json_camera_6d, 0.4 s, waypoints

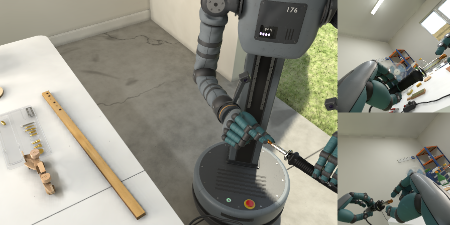R 215 60 771, 63 51 -59, -64 -8 -76, 10, tips 14 29 125, 15 65 125, 6 43 74, -10 40 66, -22 39 59. L 305 123 689, -58 81 -4, 46 37 81, 15, tips 15 -30 124, 21 -60 125, 4 -60 125, -12 -59 121, -28 -57 109. Camera 771, 0 -74 -67
{"right": {"position": [0.215, 0.060, 0.771], "rotation": [0.437, -0.857, -0.272, -0.641, -0.084, -0.763], "gripper": 0.010, "thumb": [0.014, 0.029, 0.125], "index": [0.015, 0.065, 0.125], "middle": [0.006, 0.043, 0.074], "ring": [-0.010, 0.040, 0.066], "little": [-0.022, 0.039, 0.059]}, "left": {"position": [0.305, 0.123, 0.689], "rotation": [-0.675, -0.448, 0.586, 0.457, 0.370, 0.809], "gripper": 0.015, "thumb": [0.015, -0.030, 0.124], "index": [0.021, -0.060, 0.125], "middle": [0.004, -0.060, 0.125], "ring": [-0.012, -0.059, 0.121], "little": [-0.028, -0.057, 0.109]}}

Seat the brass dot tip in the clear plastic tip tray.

{"right": {"position": [0.216, 0.060, 0.769], "rotation": [0.438, -0.857, -0.272, -0.640, -0.084, -0.764], "gripper": 0.003, "thumb": [0.014, 0.035, 0.125], "index": [0.015, 0.060, 0.125], "middle": [0.006, 0.043, 0.074], "ring": [-0.010, 0.040, 0.066], "little": [-0.021, 0.039, 0.059]}, "left": {"position": [0.305, 0.123, 0.689], "rotation": [-0.676, -0.449, 0.585, 0.456, 0.369, 0.810], "gripper": 0.001, "thumb": [0.017, -0.050, 0.118], "index": [0.020, -0.049, 0.121], "middle": [0.004, -0.055, 0.123], "ring": [-0.012, -0.057, 0.121], "little": [-0.028, -0.057, 0.109]}}
